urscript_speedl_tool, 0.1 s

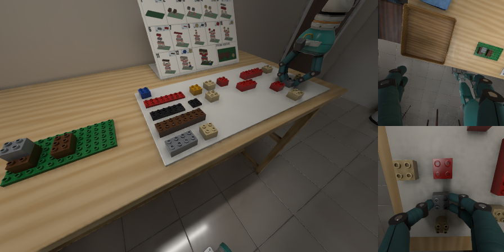R 367 207 436, 0 100 1, -51 -1 86, 26, tips 0 -21 145, 12 22 146, -12 21 147. L -522 -126 -72, 0 100 0, 78 0 63, 126, tips 0 75 145, 12 -74 147, -12 -74 147. Base. Head -39 46. Camera 998, 0 72 70, 100 0 0

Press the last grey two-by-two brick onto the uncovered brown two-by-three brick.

speedl(in_tool([0.000, 0.000, 0.000, 0.00, 0.00, 0.00]), a=5) # right
rq_move(234) # right
set_thumb([0.000, 0.000, 0.000]) # right
set_index([0.000, -0.023, -0.002]) # right
set_middle([0.000, -0.013, -0.002]) # right
speedl(in_tool([0.000, 0.000, 0.000, 0.00, 0.00, 0.00]), a=5) # left
rq_move(0) # left
set_thumb([0.000, 0.000, 0.000]) # left
set_index([0.000, 0.000, 0.000]) # left
set_middle([0.000, 0.000, 0.000]) # left
set_base([0.000, 0.000, 0.00])
set_head([0.00, 0.00])
